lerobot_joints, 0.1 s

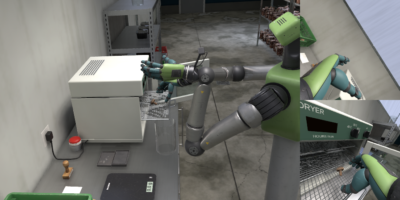R joints 77 -4 -75 80 20 -84 100, 634 181 1101, 35 34 -87, 92 -29 26, 72, tips 15 4 125, 21 90 126, 4 91 125, -12 91 122, -27 92 108. L joints 43 22 17 142 -4 -91 98, 462 408 1398, 98 -11 17, -11 -99 -2, 96, tips 15 12 123, 21 -106 124, 4 -106 125, -13 -107 122, -28 -104 102. Camera -343 1248 1776, 64 -63 -43, -72 -69 -6
{"right_j1.pos": 77.1, "right_j2.pos": -3.8, "right_j3.pos": -74.6, "right_j4.pos": 79.6, "right_j5.pos": 19.9, "right_j6.pos": -83.5, "right_j7.pos": 99.5, "right_grip.pos": 75, "right_thumb_x.pos": 15.0, "right_thumb_y.pos": 3.6, "right_thumb_z.pos": 124.8, "right_index_x.pos": 21.0, "right_index_y.pos": 90.2, "right_index_z.pos": 125.6, "right_middle_x.pos": 4.1, "right_middle_y.pos": 90.8, "right_middle_z.pos": 125.3, "right_ring_x.pos": -12.4, "right_ring_y.pos": 90.7, "right_ring_z.pos": 121.7, "right_little_x.pos": -27.2, "right_little_y.pos": 92.4, "right_little_z.pos": 107.9, "left_j1.pos": 43.3, "left_j2.pos": 22.1, "left_j3.pos": 16.6, "left_j4.pos": 142.2, "left_j5.pos": -4.5, "left_j6.pos": -91.2, "left_j7.pos": 98.1, "left_grip.pos": 100, "left_thumb_x.pos": 15.0, "left_thumb_y.pos": 11.9, "left_thumb_z.pos": 123.1, "left_index_x.pos": 21.1, "left_index_y.pos": -105.6, "left_index_z.pos": 124.2, "left_middle_x.pos": 4.0, "left_middle_y.pos": -106.2, "left_middle_z.pos": 125.3, "left_ring_x.pos": -12.6, "left_ring_y.pos": -106.9, "left_ring_z.pos": 121.5, "left_little_x.pos": -28.2, "left_little_y.pos": -104.4, "left_little_z.pos": 102.2}

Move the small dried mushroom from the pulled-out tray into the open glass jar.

{"right_j1.pos": 78.9, "right_j2.pos": -4.4, "right_j3.pos": -77.0, "right_j4.pos": 76.6, "right_j5.pos": 21.7, "right_j6.pos": -80.8, "right_j7.pos": 100.8, "right_grip.pos": 68, "right_thumb_x.pos": 15.0, "right_thumb_y.pos": 6.6, "right_thumb_z.pos": 124.8, "right_index_x.pos": 21.0, "right_index_y.pos": 86.2, "right_index_z.pos": 125.6, "right_middle_x.pos": 4.1, "right_middle_y.pos": 85.8, "right_middle_z.pos": 125.3, "right_ring_x.pos": -12.5, "right_ring_y.pos": 85.7, "right_ring_z.pos": 121.7, "right_little_x.pos": -27.2, "right_little_y.pos": 83.8, "right_little_z.pos": 108.9, "left_j1.pos": 43.3, "left_j2.pos": 22.0, "left_j3.pos": 16.6, "left_j4.pos": 142.2, "left_j5.pos": -4.5, "left_j6.pos": -91.2, "left_j7.pos": 98.1, "left_grip.pos": 100, "left_thumb_x.pos": 15.0, "left_thumb_y.pos": 11.9, "left_thumb_z.pos": 123.1, "left_index_x.pos": 21.1, "left_index_y.pos": -105.6, "left_index_z.pos": 124.2, "left_middle_x.pos": 4.0, "left_middle_y.pos": -106.2, "left_middle_z.pos": 125.3, "left_ring_x.pos": -12.6, "left_ring_y.pos": -106.9, "left_ring_z.pos": 121.5, "left_little_x.pos": -28.2, "left_little_y.pos": -104.4, "left_little_z.pos": 102.2}
